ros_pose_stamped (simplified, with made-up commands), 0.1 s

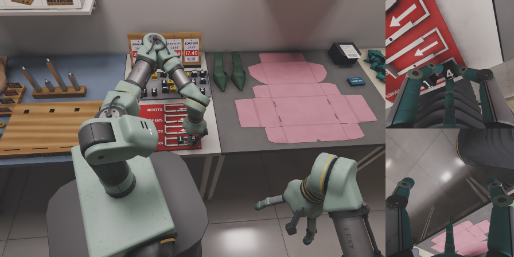R 412 -185 255, 0 0 -100, 0 100 0, 142, tips 0 -82 147, 71 41 147, -71 41 147. L 324 245 41, -1 1 -100, 96 -29 -1, 26, tips 0 19 146, 20 -11 147, -17 -10 147. Base. Camera 76 -242 915, 25 50 -83, 92 -39 4
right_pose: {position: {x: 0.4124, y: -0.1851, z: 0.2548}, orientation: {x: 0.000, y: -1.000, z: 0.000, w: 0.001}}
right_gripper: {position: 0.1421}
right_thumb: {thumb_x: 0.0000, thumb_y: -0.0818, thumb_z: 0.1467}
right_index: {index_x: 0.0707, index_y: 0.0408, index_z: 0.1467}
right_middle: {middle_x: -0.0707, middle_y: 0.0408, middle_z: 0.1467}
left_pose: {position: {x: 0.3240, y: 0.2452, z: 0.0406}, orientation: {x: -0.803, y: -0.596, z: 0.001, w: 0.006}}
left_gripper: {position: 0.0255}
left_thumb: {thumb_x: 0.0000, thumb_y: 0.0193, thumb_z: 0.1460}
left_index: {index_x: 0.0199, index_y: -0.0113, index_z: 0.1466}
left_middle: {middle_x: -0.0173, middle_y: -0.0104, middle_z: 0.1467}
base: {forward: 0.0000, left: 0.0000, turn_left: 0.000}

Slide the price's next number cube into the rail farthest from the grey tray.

right_pose: {position: {x: 0.4124, y: -0.1851, z: 0.2547}, orientation: {x: 0.000, y: -1.000, z: 0.000, w: 0.001}}
left_pose: {position: {x: 0.3240, y: 0.2453, z: 0.0394}, orientation: {x: -0.803, y: -0.596, z: 0.001, w: 0.006}}
left_gripper: {position: 0.0272}
left_thumb: {thumb_x: 0.0000, thumb_y: 0.0213, thumb_z: 0.1460}
left_index: {index_x: 0.0211, index_y: -0.0124, index_z: 0.1467}
left_middle: {middle_x: -0.0184, middle_y: -0.0115, middle_z: 0.1467}
base: {forward: -0.0001, left: 0.0002, turn_left: -0.001}
